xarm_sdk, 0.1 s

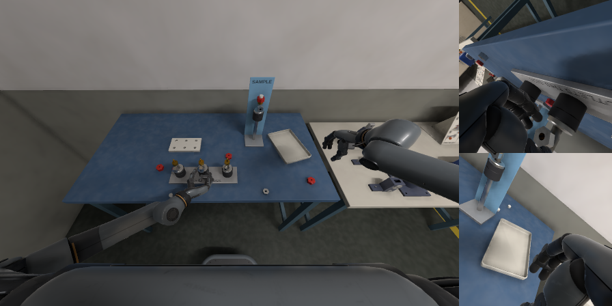R 500 -400 223, 0 1 -100, 100 0 0, 43, tips 16 17 123, 26 77 124, 6 76 124, -13 40 67. L 482 131 90, 100 1 1, -1 89 46, 36, tips 17 -21 123, 26 -73 125, 6 -73 124, -13 -40 66. Base. Head 0 52. Camera 124 0 697, 62 0 -79, 0 -100 0
right.set_servo_cartesian([500.0, -400.3, 223.5, -180.0, -0.3, 89.8])
right.set_gripper_position(378)
right.move_thumb(16.5, 17.3, 123.4)
right.move_index(26.3, 76.6, 124.3)
right.move_middle(5.6, 76.2, 124.4)
right.move_ring(-13.1, 40.1, 66.7)
left.set_servo_cartesian([482.5, 131.4, 90.5, 88.9, 62.5, 89.7])
left.set_gripper_position(315)
left.move_thumb(17.3, -21.1, 123.3)
left.move_index(25.9, -73.2, 125.0)
left.move_middle(5.6, -73.3, 124.2)
left.move_ring(-13.1, -40.4, 66.5)
base.move(0.0, 0.0, 0.0)
head.move(0.0, 51.9)

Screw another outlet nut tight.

right.set_servo_cartesian([500.9, -400.5, 222.8, -179.9, -0.3, 89.8])
right.set_gripper_position(379)
right.move_thumb(16.8, 16.7, 123.6)
right.move_index(26.2, 76.6, 124.2)
right.move_ring(-13.2, 40.1, 66.2)
left.set_servo_cartesian([484.0, 131.1, 90.2, 88.9, 71.5, 89.2])
left.set_gripper_position(317)
left.move_thumb(17.4, -21.0, 123.3)
left.move_index(25.6, -72.8, 124.9)
left.move_middle(5.6, -73.3, 124.1)
left.move_ring(-13.2, -40.4, 66.6)
base.move(0.0, 0.1, 0.0)
